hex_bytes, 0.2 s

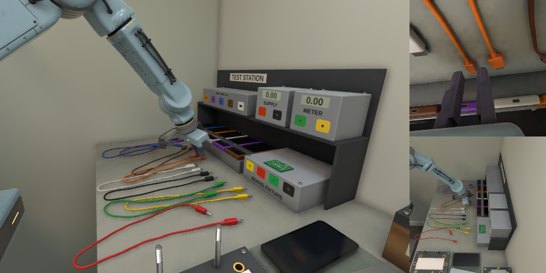R -18 248 660, 35 91 22, -55 1 83, 17. Base. Camera 275, 1 28 96, 100 -2 0

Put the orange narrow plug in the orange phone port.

7FC7FD86B800800800C25800800800
